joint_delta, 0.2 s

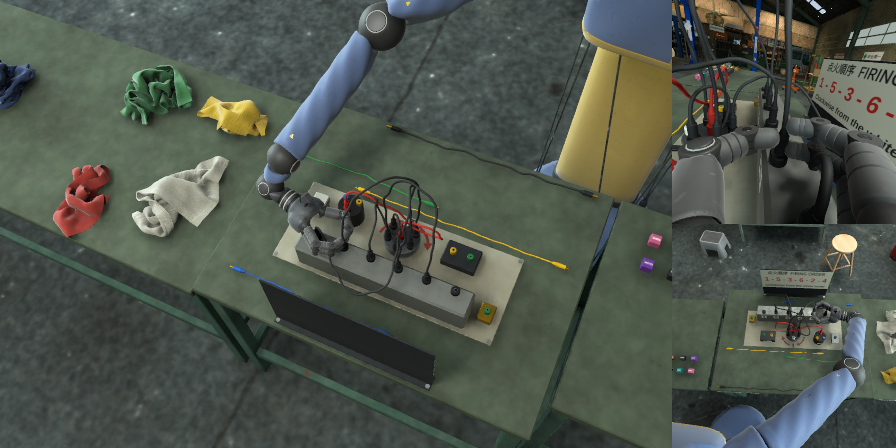R joints 60 47 -93 36 -16 89 126, 871 -505 1002, 16 98 -15, 98 -14 12, 5, tips 0 -16 158, 15 11 159, -15 11 160. Torso joints 932. Base. Camera 1499 12 2623, -36 -31 -88, -50 86 -9

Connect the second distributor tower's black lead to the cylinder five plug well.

R492487501475503513501495t500518488i500485491m500484491 T498 B500500500
